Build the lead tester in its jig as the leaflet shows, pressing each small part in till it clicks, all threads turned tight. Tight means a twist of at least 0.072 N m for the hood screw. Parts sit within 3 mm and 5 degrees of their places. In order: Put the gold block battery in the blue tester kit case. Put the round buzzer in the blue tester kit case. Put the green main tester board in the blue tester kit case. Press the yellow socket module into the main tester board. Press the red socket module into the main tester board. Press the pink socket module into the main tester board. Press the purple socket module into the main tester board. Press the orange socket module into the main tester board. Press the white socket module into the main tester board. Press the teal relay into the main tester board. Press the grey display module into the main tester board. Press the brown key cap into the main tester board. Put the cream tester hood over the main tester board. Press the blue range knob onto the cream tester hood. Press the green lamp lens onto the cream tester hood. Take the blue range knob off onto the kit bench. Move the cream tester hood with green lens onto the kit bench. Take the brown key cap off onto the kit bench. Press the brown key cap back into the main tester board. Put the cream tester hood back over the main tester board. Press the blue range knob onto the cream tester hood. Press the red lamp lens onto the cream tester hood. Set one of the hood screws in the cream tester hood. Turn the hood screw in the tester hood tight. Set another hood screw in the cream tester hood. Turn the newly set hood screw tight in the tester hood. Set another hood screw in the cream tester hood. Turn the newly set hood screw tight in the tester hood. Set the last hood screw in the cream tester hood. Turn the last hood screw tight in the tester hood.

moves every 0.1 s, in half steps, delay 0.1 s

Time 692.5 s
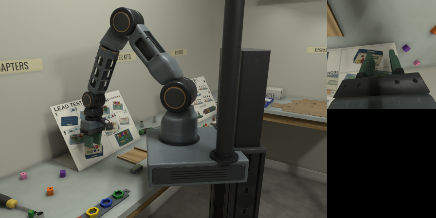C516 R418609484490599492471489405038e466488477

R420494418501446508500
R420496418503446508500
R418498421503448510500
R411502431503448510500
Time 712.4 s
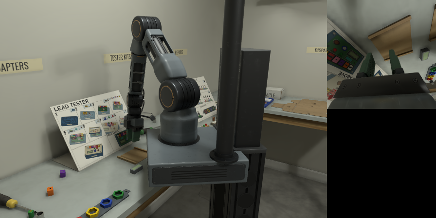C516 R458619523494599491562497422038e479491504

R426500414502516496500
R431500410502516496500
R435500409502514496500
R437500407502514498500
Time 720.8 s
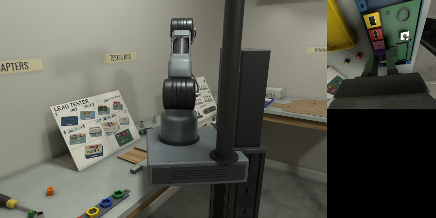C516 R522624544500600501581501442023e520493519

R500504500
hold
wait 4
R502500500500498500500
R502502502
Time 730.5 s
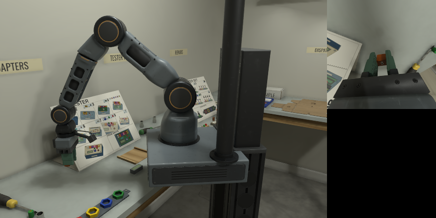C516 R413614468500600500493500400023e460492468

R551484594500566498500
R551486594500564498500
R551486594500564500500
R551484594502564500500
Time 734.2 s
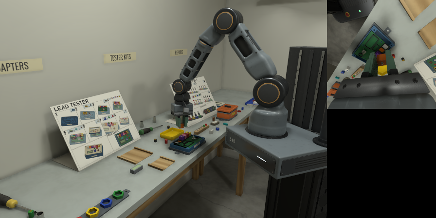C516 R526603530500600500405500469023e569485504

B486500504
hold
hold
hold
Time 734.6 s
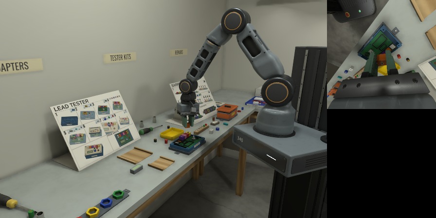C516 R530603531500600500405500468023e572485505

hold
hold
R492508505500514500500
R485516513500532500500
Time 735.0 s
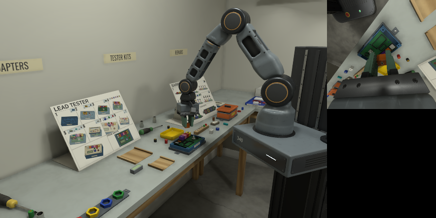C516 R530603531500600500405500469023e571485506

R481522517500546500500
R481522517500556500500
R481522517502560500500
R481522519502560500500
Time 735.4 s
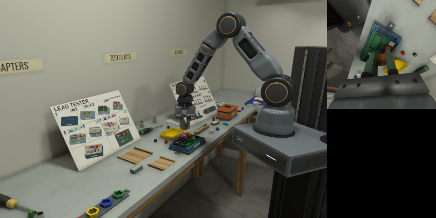C516 R526608534501600499400501505023e567490509

R481522517500560502500
R481522515500558502500
R483522513500550500500
R485522513500538500500
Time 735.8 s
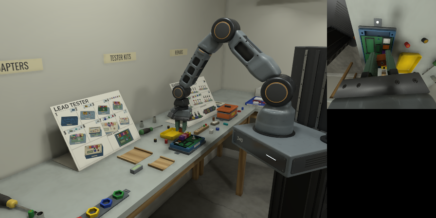C516 R521613538500600500413500550023e563495512

R487524511502522500500
R491524507
R496516504500502500500
hold
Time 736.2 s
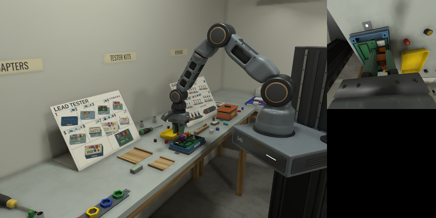C516 R519618540500600500419500558023e560498514

hold
hold
hold
R504516500
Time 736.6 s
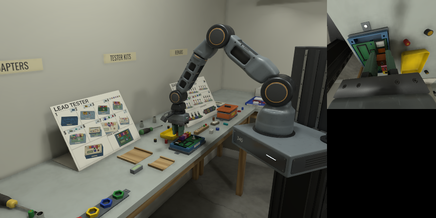C516 R519618540500600500419500558023e560498514

R506530502
R504532502
R500524500500498502500
R500514500
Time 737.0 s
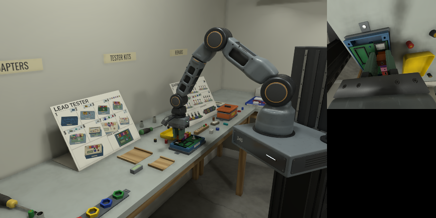C516 R520624540499600500418500558023e558502516

hold
hold
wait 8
R500500500500502500500
R500502500502502498500
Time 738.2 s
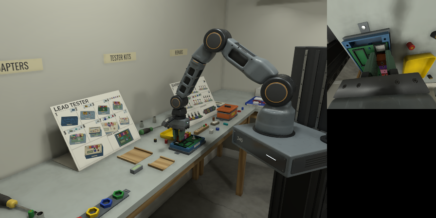C516 R520624540499600500419500558023e558503516

R500504500
R500506500
hold
R502506502
R502514502
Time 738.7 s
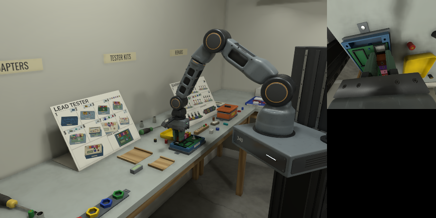C516 R520625540500600501419500558023e557503516

R500520500
R500528500
R500524502
R500526502
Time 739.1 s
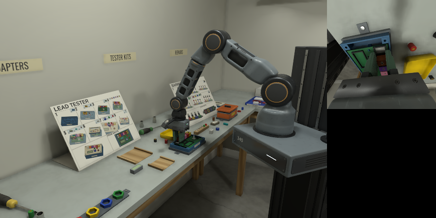C516 R520626540500600500419500558023e556504517

hold
hold
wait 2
R500516500
R500508500
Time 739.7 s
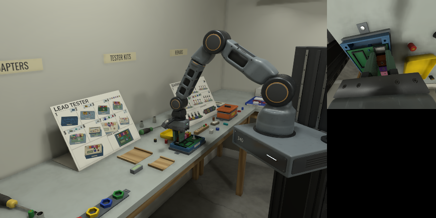C516 R520626540500600500419500558023e557504516

R500504500
R500502502500500500512
R500500502
hold
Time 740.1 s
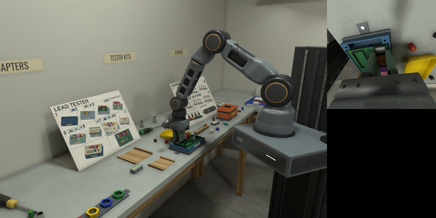C516 R520626540500600500419500558023e557504517

hold
R500500500
hold
hold
hold
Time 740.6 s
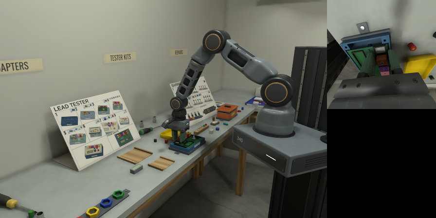C516 R520626541500600500419500558035e557504516

R507476509
R521454520500504500500
R543458541500520502500
R562480559500538500500
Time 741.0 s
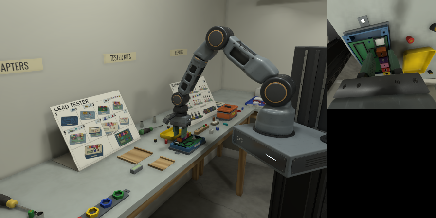C516 R525619545500600501422499563035e562499517

R565494567500552500500
R561500563500560500503
R562502559500562500500
R562504559500564500500
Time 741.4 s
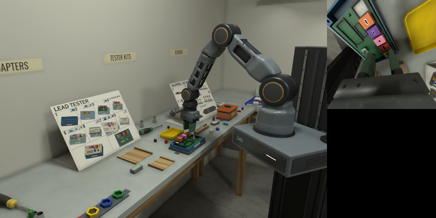C516 R540618560499600500460500592035e570498525

R559504561500564500500
R559504561500564500500
R560504559500564498500
R560506559500562498500
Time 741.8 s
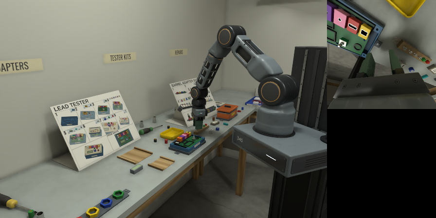C516 R553619573500600500507500600038e577499532

R560506559500562500500
R560506559500560500500
R556510554500550500500
R550514550500538500500
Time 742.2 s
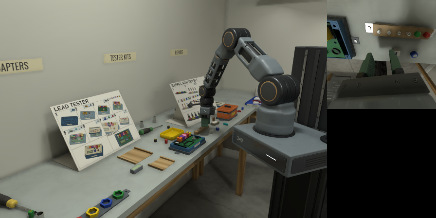C516 R564621583499600500543501590038e584502539

R535518537500522500500
R522522522
R509516509
R502506502502500498500
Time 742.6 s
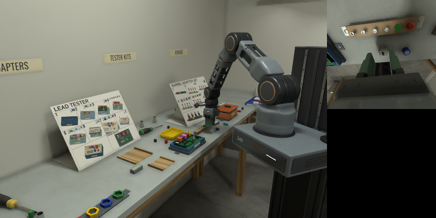C516 R569625589499600499552501586038e587506543

R500500500
hold
hold
R500520500
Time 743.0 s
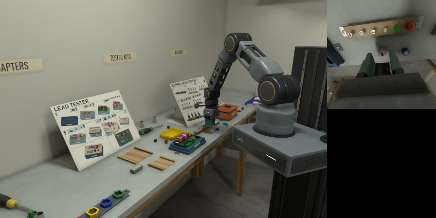C516 R569625589500600500552500585038e587506543

R500538500
R500542502
R500530502
R500516500
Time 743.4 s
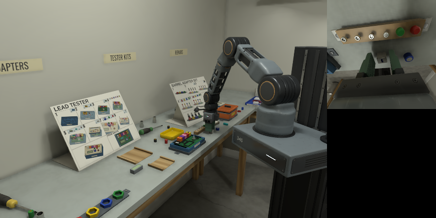C516 R569633589500600500552500586038e586512546

hold
R500500500
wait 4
R500500500500502500462
hold
hold
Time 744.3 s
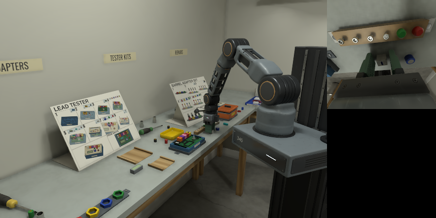C516 R569633589500600500553500585038e586512546

hold
hold
hold
hold
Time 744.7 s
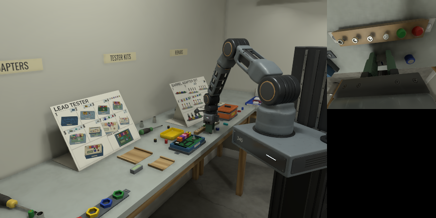C516 R569633589500600500553500585023e586512546

hold
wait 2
R498472498
R494444494500498500500
R478432476500488500500
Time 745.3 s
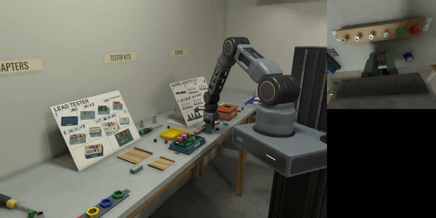C516 R569627589500600501552500585023e586508544

R457438457498474500500
R444456444498458500500
R439474439500446500500
R439488437500442500500
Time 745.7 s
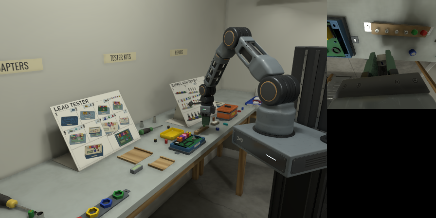C516 R556617576500600501521499598023e582499535

R437492437500442500500
R437496435498442502500
R439496435498442502500
R439496437500442500500
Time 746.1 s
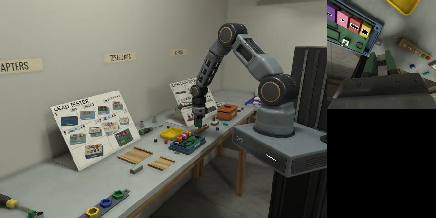C516 R543616563500600500478500597023e574496527

R437496437500442500500
R437496435500442500500
R439496435500442500500
R439498437498442502500
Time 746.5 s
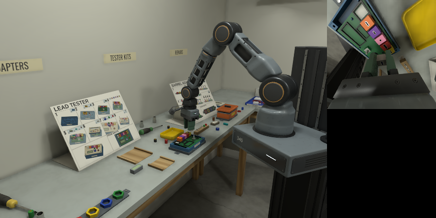C516 R531615551500600500443500582023e567496519

R441498439498446502500
R444500442500458500500
R452504450500470500500
R463510463
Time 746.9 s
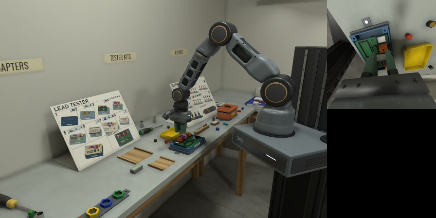C516 R520615539500600500419500559023e561497513

R478514476
R489510489500500500500
hold
hold
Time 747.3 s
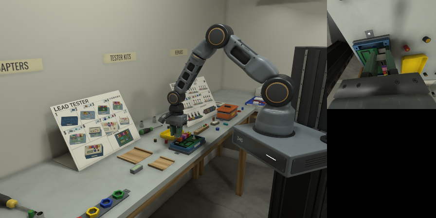C516 R516617535500600500418500558023e558498511

hold
hold
R502514502
R504530504500500502500
R504532502
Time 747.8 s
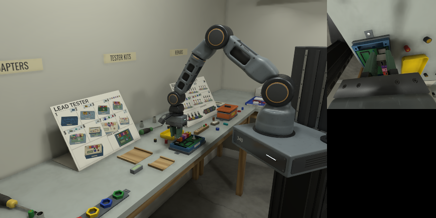C516 R517621536499600500418500558023e557500513

R502524500
R500514500
hold
R500500500
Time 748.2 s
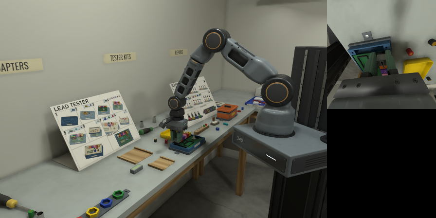C516 R517624536499600500418500558023e556503514

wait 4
R498502500
R498504498502500498500
R500504498
R500504500
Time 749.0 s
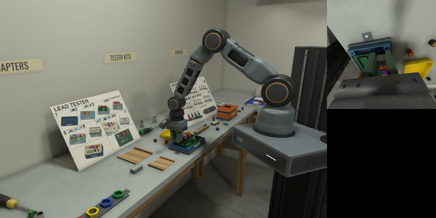C516 R517625536500600501418500558023e555503513

R502504502
R500506502
R500510500
R500514500
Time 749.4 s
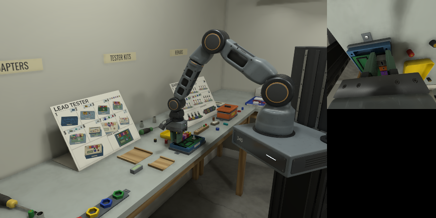C516 R517625536500600501418500558023e555504514

R500520500
R500526500
R500526500
hold
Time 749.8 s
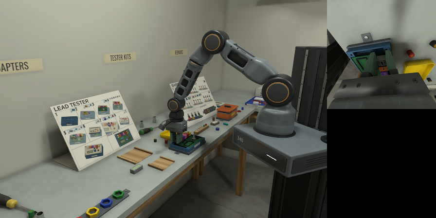C516 R517626536500600501419500558023e555504514

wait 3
R502516500
R502508500
R502504500
R502502500500500500512
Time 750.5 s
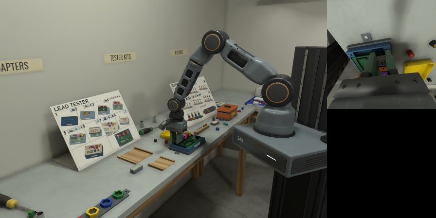C516 R517626536500600501418500558023e555504514

hold
hold
hold
hold
hold
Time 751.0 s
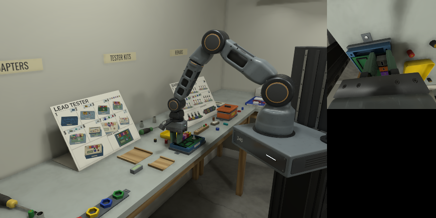C516 R517626536500600500419500558034e555504514

hold
hold
R506474506
R517452519
R541456543
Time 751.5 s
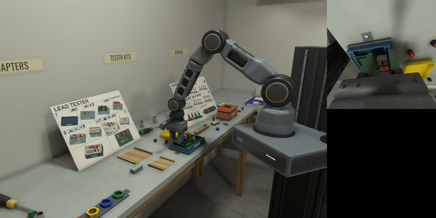C516 R518622537500600501419499558035e558500513

R565476565500502500500
R574492578500504500500
R576498580500504500509
R576502580500506500500
